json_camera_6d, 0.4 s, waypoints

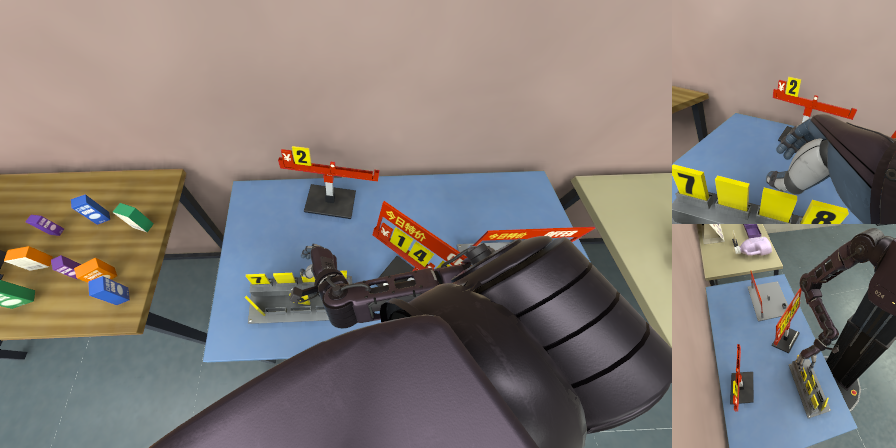R -77 97 699, -52 22 83, 13 -93 33, 25, tips 13 20 105, 17 58 105, 4 58 105, -10 58 102, -23 60 92. Base. Camera 854, 0 -48 -87
{"arm": {"position": [-0.077, 0.097, 0.699], "rotation": [-0.847, -0.276, -0.455, 0.126, -0.935, 0.333], "gripper": 0.025, "thumb": [0.013, 0.020, 0.105], "index": [0.017, 0.058, 0.105], "middle": [0.004, 0.058, 0.105], "ring": [-0.010, 0.058, 0.102], "little": [-0.023, 0.060, 0.092]}, "base": [0.000, 0.000, 0.000]}

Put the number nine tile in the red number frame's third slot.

{"arm": {"position": [-0.059, 0.156, 0.691], "rotation": [-0.851, -0.267, -0.452, 0.124, -0.939, 0.321], "gripper": 0.025, "thumb": [0.013, 0.020, 0.105], "index": [0.017, 0.058, 0.105], "middle": [0.004, 0.058, 0.105], "ring": [-0.010, 0.058, 0.102], "little": [-0.023, 0.060, 0.092]}, "base": [0.000, 0.000, 0.000]}
